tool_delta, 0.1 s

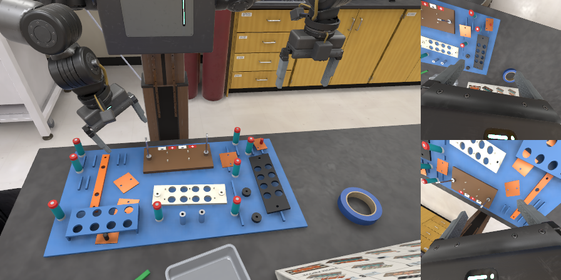R -200 471 515, 26 95 16, -67 30 -68, 110. L 244 338 579, 0 100 0, 99 0 15, 110. Base. Camera 662, 3 69 73, 100 -5 0

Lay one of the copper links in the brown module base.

R499516496484495498500 L500500500 B500500500
